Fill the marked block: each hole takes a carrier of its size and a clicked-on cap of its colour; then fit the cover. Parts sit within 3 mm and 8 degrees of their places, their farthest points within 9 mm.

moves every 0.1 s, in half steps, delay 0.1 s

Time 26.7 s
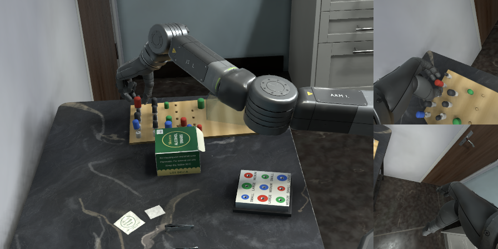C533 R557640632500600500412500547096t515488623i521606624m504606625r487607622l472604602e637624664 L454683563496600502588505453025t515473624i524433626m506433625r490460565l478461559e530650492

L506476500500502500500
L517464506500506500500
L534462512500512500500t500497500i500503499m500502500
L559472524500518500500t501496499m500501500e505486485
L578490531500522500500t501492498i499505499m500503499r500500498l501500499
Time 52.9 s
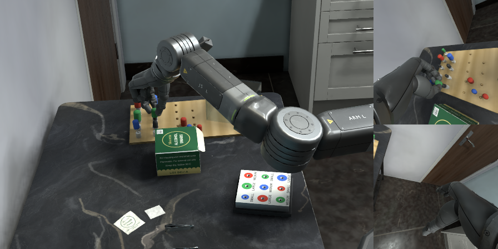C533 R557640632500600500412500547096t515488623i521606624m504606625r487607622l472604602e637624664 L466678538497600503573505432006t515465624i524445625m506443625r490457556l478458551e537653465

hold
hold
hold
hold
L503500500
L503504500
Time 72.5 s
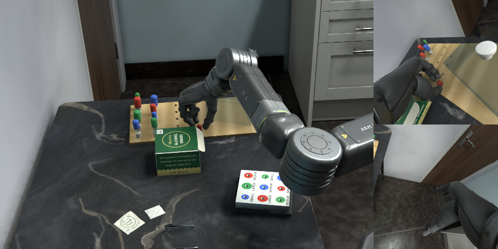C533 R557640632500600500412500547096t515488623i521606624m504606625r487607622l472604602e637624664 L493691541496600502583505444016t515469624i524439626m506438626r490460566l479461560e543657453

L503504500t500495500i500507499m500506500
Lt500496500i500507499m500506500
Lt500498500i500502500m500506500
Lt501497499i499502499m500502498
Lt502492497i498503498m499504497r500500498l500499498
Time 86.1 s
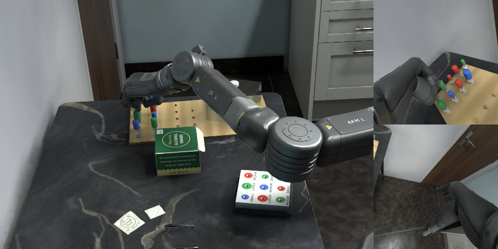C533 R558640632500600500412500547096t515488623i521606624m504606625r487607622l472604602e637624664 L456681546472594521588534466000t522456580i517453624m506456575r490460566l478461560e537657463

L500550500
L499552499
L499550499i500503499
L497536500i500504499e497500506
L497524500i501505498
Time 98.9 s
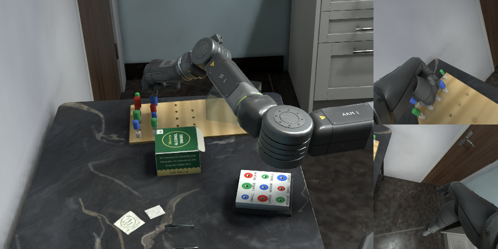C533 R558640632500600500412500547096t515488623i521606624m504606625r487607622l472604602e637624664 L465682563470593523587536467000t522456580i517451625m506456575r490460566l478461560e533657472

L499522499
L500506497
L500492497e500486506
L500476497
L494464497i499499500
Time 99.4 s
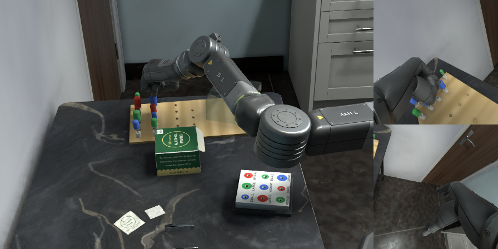C533 R557640632500600500412500547096t515488623i521606624m504606625r487607622l472604602e637624664 L465681563472594521588534466000t522456580i517452624m506456575r490460566l478461560e533656473

L472464496
L451478494i500498501
L449502496i500498501
L463514496
L484512498
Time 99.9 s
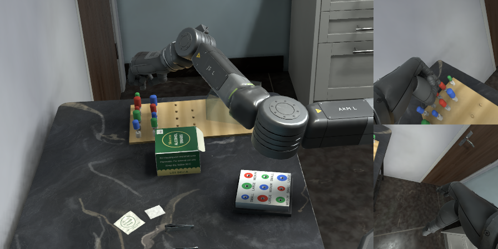C533 R558640632500600500412500547096t515488623i521606624m504606625r487607622l472604602e637624664 L457676562473594520588533466000t522456580i517452625m506456575r490460566l478461560e532654477

hold
Li500501500
hold
hold
L501508499
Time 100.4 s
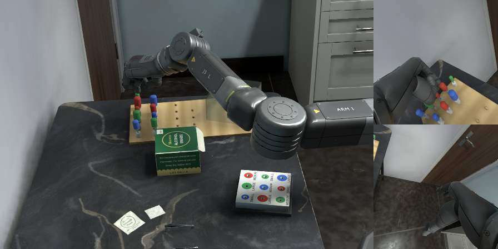C533 R558640632500600500412500547096t515488623i521606624m504606625r487607622l472604602e637624664 L455678562473594521588533466000t522456580i517452624m506456575r490460566l478461560e532655478

L500514497
L502516496
L501516499
L503520500
L503530500
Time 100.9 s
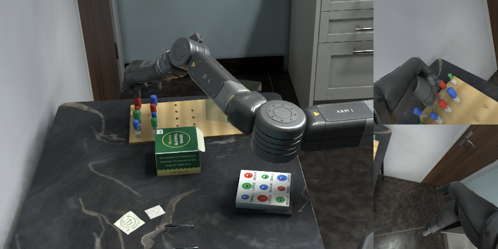C533 R558640632500600500412500547096t515488623i521606624m504606625r487607622l472604602e637624664 L454681562472594521588533466000t522456580i517452625m506456575r490460566l478461560e532656477

L503540500e499512501
L500550500e497512503
L499550499i500504499
L499548499
L499536499i501506498
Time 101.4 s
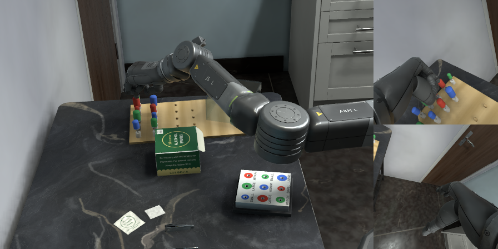C533 R558640632500600500412500547096t515488623i521606624m504606625r487607622l472604602e637624664 L455682562470593523587536466000t522456580i516447626m506456575r490460566l478461560e532657476

L499522499i501507498
L499506499
L500490497
L503476500i501506498
L503464509
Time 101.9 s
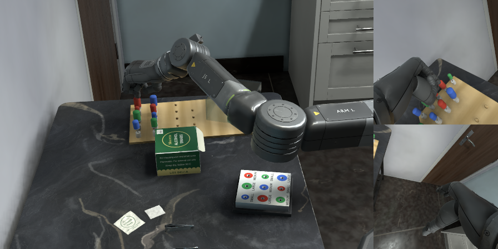C533 R557640632500600500412500547096t515488623i521606624m504606625r487607622l472604602e637625664 L454681562473594521588533466000t522456580i517453624m506456575r490460566l478461560e532656477

L502468531i500501500
L500488552i500498501
L498512551
L498524532
L500518511i500499500
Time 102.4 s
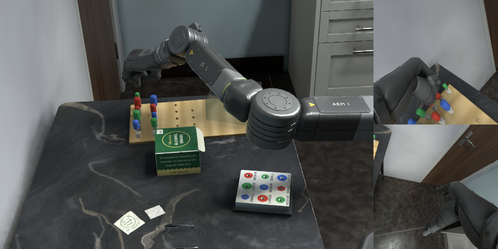C533 R558640632500600500412500547096t515488623i521606624m504606625r487607622l472604602e637624664 L454678571473594521588533466000t522456580i518453624m506456575r490460566l478461560e530654485

hold
hold
hold
hold
L501508499e500498503
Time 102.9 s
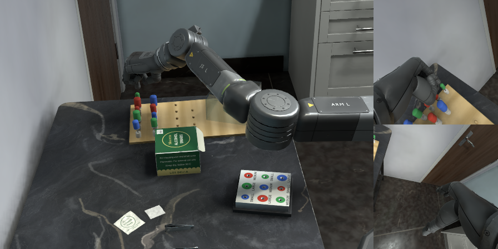C533 R558640632500600500412500547096t515488623i521606624m504606625r487607622l472604602e637624664 L454680571473594521588533466000t522456580i518452624m506456575r490460566l478461560e530655486

L503514497
L503516494
L503518497
L501522499
L503530500i499497501
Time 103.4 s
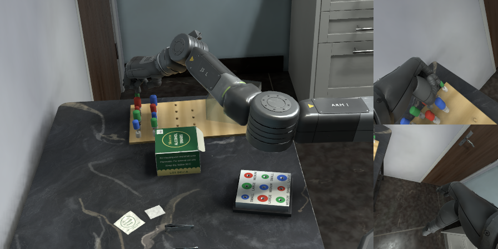C533 R558640632500600500412500547096t515488623i521606624m504606625r487607622l472604602e637624664 L454683571472594521588533466000t522456580i518452624m506456575r490460566l478461560e530655485

L501542499
L500550500
L499552501
L499550501i500499500
L497538500
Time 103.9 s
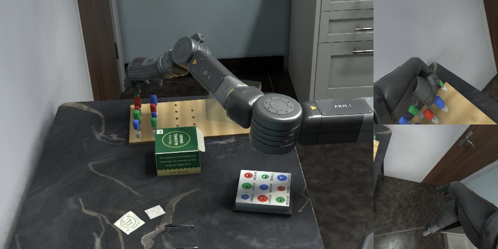C533 R558640632500600500412500547096t515488623i521606624m504606625r487607622l472604602e637624664 L454683571470593523587536467000t522456580i517450625m506456575r490460566l478461560e530657484

L497524500
L497510500i501505499
L499494501
L501482501495500494500i500499500
L501472501492500491500i500502499
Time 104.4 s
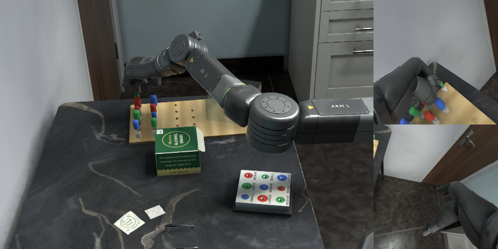C533 R557640632500600500412500547096t515488623i521606624m504606625r487607622l472604602e637625664 L453683571473594521588533466000t522456580i518454624m506456575r490460566l478461560e530657485

L500464503486498483500i500500499e500464547
L498468507480498475500i500499500e501460574
L495480510477500472500e500466593
L495488513477500472500
L498494507485500481500
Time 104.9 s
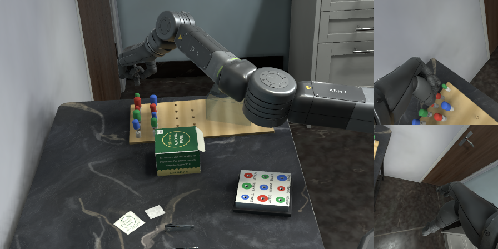C533 R558639632500600500412500547096t515488623i521606624m504606625r487607622l472604602e637624664 L453677572490599506592512463000t521456580i518455624m506456575r490460566l478461560e530649498

hold
hold
hold
hold
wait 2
L503502500
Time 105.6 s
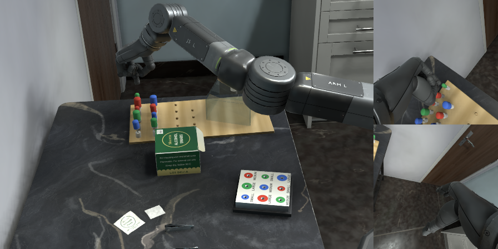C533 R558640632500600500412500547096t515488623i521606624m504606625r487607622l472604602e637624664 L453677573496600502593504463000t521456580i518455624m506456575r490460566l478461560e531647506

hold
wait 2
L503498497
Lt499500507i499490503m500500504
Lt498508529i499472506m499495522
Lt495531543i501453504m499473543
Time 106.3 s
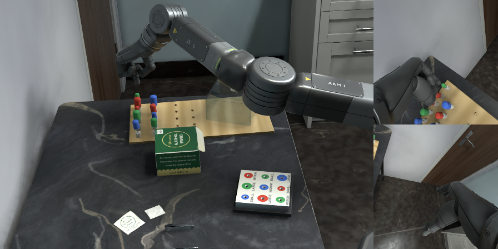C533 R558640632500600500412500547096t515488623i521606624m504606625r487607622l472604602e637624664 L453677573496600502593504463000t521456581i518453624m506457575r490460566l478461560e531647506

Lt495549535i503451499m501448544l501500500
Lt496548515m502448527
Lt498528500i504483496m501468509
Lt499512497i504492498m500482500
hold
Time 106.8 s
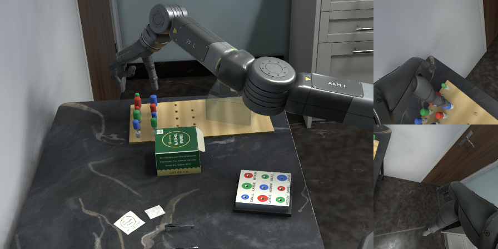C533 R558640632500600500412500547096t515488623i521606624m504606625r487607622l472604602e637624664 L453677573496600502593504463092t515508624i520399626m506403626r490460566l479461560e531647506

Lm500494499
hold
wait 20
L503502497t500490502i500507501m500505500
L504504496t500484502i500513501m500511500
L504508496t500484501i500514500m500512500
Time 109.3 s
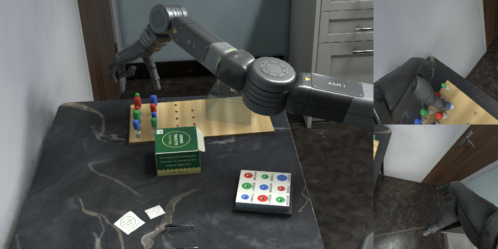C533 R558640632500600500412500547096t515488623i521606624m504606625r487607622l472604602e637624664 L453677573496600502593504463096t515510623i523396625m506395625r490460566l479461560e531647506

L504506496t500489500i500511500m500512500
L503504497t500490500i500512500m500512500
Lt500488500i500513500m500512500
L503498500t500487500i500512500m500512500
Lt500489500i500512500m500512500
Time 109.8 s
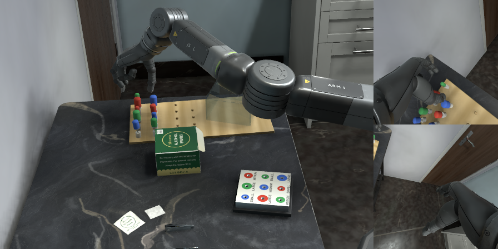C533 R558640632500600500412500547096t515488623i521606624m504606625r487607622l472604602e637624664 L453679572496600502593504463057t515489625i523418625m506415625r490460566l479461560e530648504

Lt500491500i500512500m500512500
Lt500491500i500511500m500512500
Lt500491500i500505500m500511500
Lt500496500i500504500m500505500
Li500501500m500501500
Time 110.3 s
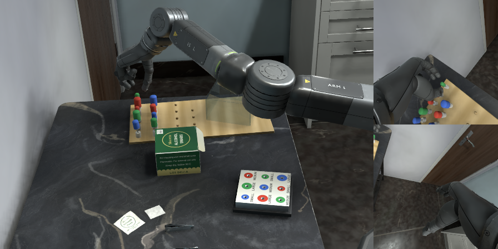C533 R558640632500600500412500547096t515488623i521606624m504606625r487607622l472604602e637624664 L453679572496600502593504463024t515473625i523435626m506433625r490460566l479461560e530648504

Lt501495498i500504499m500502499r500500499l500499499
Lt500498500i500501500m500502500r499500500
Lt500496499i500502499m500502499r500500499
Lt500494498i500503499m500503499r500500497l501500498
Lt500501500i500499500m500500501r500500501l500500501
Lm500499501
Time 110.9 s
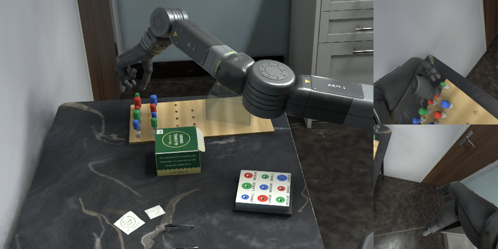C533 R558640632500600500412500547096t515488623i521606624m504606625r487607622l472604602e637624664 L453679572496600502593504463014t515467623i523439625m506437624r490460565l479461559e530648504

Lr500500502
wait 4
L503496497
hold
hold
L503496500
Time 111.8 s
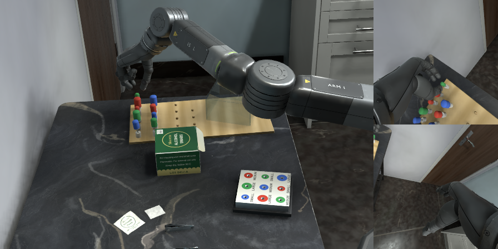C533 R558640632500600500412500547096t515488623i521606624m504606625r487607622l472604602e637624664 L453679572496600502593504463018t515470624i523437625m506436625r490460566l478461560e530648504

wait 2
L503506500493500498500
L501518501489500497500
L501528501490500495500
L501530499t500498500i500502500m500503500
L503522497t500496500i500504500m500505500
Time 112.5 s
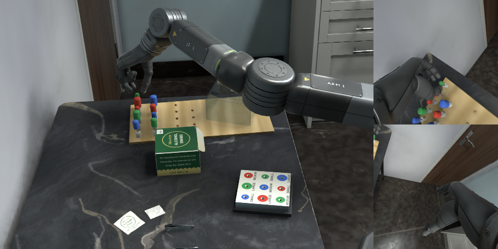C533 R558640632500600500412500547096t515488623i521606624m504606625r487607622l472604602e637624664 L453682572498600496593501463018t515470624i523437625m506436625r490460566l478461560e531649508

L503512497t500496500m500505500
Lt500496500i500504500m500505500
Lt500496500i500504500m500505500
Li500504500m500505500
Lt500501500i500505500m500501499
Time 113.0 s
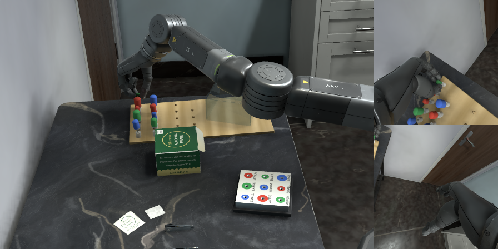C533 R558640632500600500412500547096t515488623i521606624m504606625r487607622l472604602e637624664 L453686572498600496593500463007t515465624i524442625m506443626r490460566l478461560e530650507

Lt500497499i500501500m500502499
L503496500t501492498i499502499m500503498r500500498l501500498
L501486499t501488496m500504498r500500497
L501472499t501492497l501500497
L504456499501504501500t500492498i499504499m500504499r500500497
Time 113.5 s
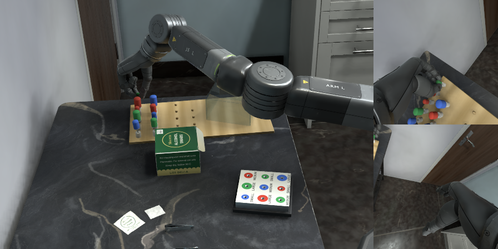C533 R557640632500600500412500547096t515488623i521606624m504606625r487607622l472604602e637624664 L453685572498600496593500463004t515463624i524443626m506445625r490460565l479461558e530650508

L510446493501508501500t500494498i499506498r500500497l501500498
L522432474501514501500t500493498m499505498r500500497l501500498e502470473
L538424456500518500500r500500497l500500498
L559440434501522499500t500491497l500500498
L573466420501522499500t501490497r500499497l500500498
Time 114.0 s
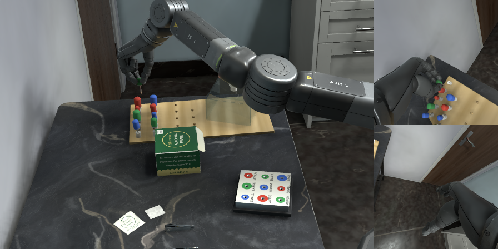C533 R558640632500600500412500547096t515488623i521606624m504606625r487607622l472604602e637624664 L457671568497600497589501455003t515463624i524444625m506446625r490460560l479460555e531644502

L578488410501522499500t501489497i499506498l500499498
L579494409501522499500r500499498l500499498e524518376
L581498411501522499500t501490497e533520381
L581498411501522499500r499499499l500499499e537520394
L581498411501524499500e544524398
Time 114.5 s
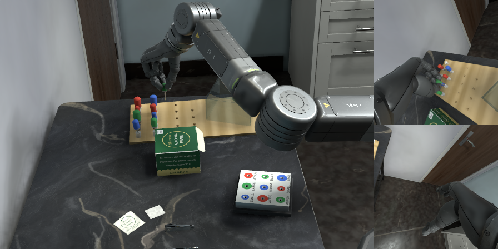C533 R557640632500600500412500547096t515488623i521606624m504606625r487607622l472604602e637624664 L475667547496600499579502439003t515462624i524444625m506446625r490459557l479459552e536647471

L582498409501524499500
L581502411503522497500r500499499l500499499
L579500412503522497500
L581502411501522499500
L581504411500524497500
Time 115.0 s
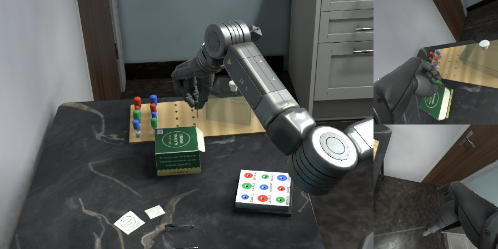C533 R557640632500600500412500547096t515488623i521606624m504606625r487607622l472604602e637624664 L494667525497600501566503425003t515462624i524444625m506446625r490458556l478458551e549654446

L580506413500524497500
L580508413501522499500
L581512411501522499500
L578516413501522499500
L573526417501524499500e585534456
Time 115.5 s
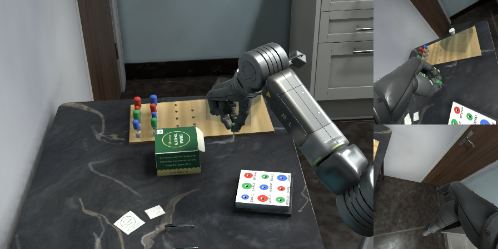C533 R557640632500600500412500547096t515488623i521606624m504606625r487607622l472604602e637624664 L513670503497600503551504414003t515462624i524444625m506446625r490458556l478458551e568662429

L566532427501522499500e582536464
L545538449501518499500e559530478
L523536475501514499500
L509524495
L504510499499504499500
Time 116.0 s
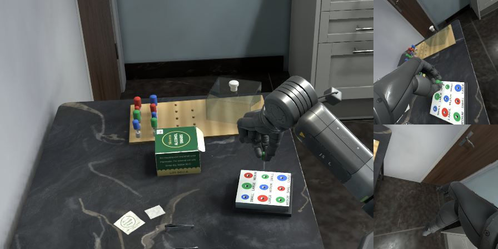C533 R558640632500600500412500547096t515488623i521606624m504606625r487607622l472604602e637624664 L527678488498600505536506407003t515462624i524444625m506446625r490458556l478458551e586669421

hold
hold
L501496501i498507497r500499500
L501498501
L501500501
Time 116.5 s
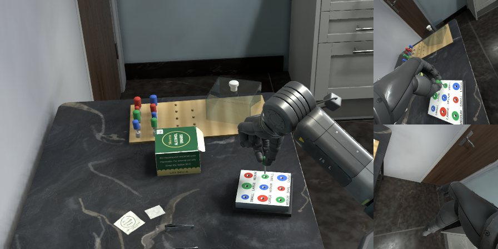C533 R557640632500600500412500547096t515488623i521606624m504606625r487607622l472604602e637624664 L527679488498600505534505406003t515462624i524444625m506446625r490457556l478458551e587670421

L501502501t500492497i499506498m500503499
L501504501t500494498i499505498m501502499
L501506501
L503508500
L503508500t501493498
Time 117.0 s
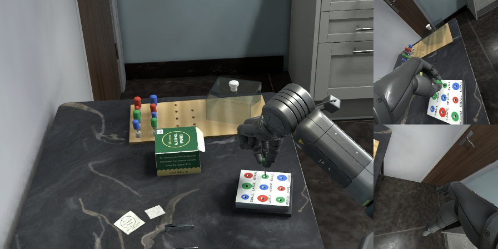C533 R557640632500600500412500547096t515488623i521606624m504606625r487607622l472604602e637624664 L527681488499600505534505406004t515463624i524444625m507445625r490457556l478458551e587670421

L503510500
L503510500
L503508500
L501504501
L501502501t501492497
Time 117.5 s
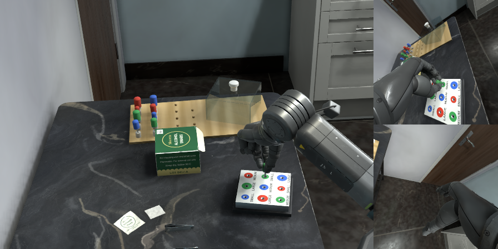C533 R557640632500600500412500547096t515488623i521606624m504606625r487607622l472604602e637624664 L527684488499600505534505406004t515463624i524444625m507445625r490457556l478458551e589670420

L503502500t501496499i499502500m500501500
Lt500500501i500501500m500501500
L503500500t500501500i500499500m500499500
Lt500501500i500499500m500498500
L501498501t500502499i500497499m500497499
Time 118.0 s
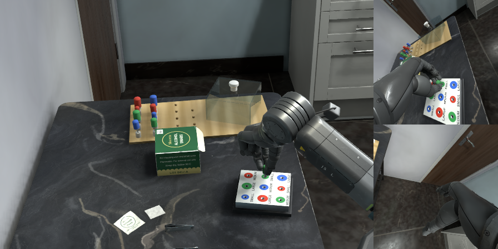C533 R557640632500600500412500547096t515488623i521606624m504606625r487607622l472604602e637624664 L527685488499600505534505406006t515465625i524443625m507444626r490457556l478458551e589670420

Lt500503500i500497500m500497500
Lt500505500i500494500m500492500r500502503l501502502
Lt500503500i500494500m500492500r500503504l500501502
Li500497500m500496500r500502507l500501504
Ll500501503
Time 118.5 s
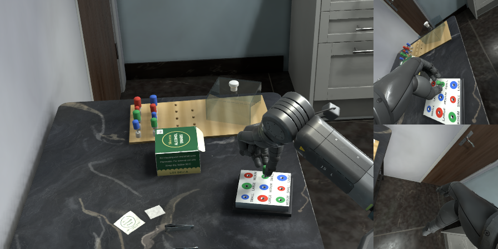C533 R557640632500600500412500547096t515488623i521606624m504606625r487607622l472604602e637624664 L527685488499600505534505406018t515469624i524436625m507436625r490459559l478459553e589670420

Li500501500r500500504l501503504
Lr500500502l501502503
L501496501r500500502l501501503
Lr500500502
hold
Ll500499501
hold
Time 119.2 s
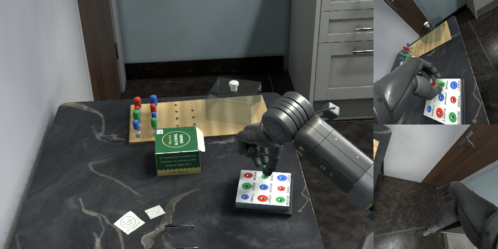C533 R557640632500600500412500547096t515488623i521606624m504606625r487607622l472604602e637624664 L526685488499600505534505406018t515469624i524436625m507436625r490460566l479461559e589670420

hold
L503496503
L501494504
L501484504500498500500
L497470506500496500500t500502500i500499500m499499500
L481458523500490500500
L462454544500484500500
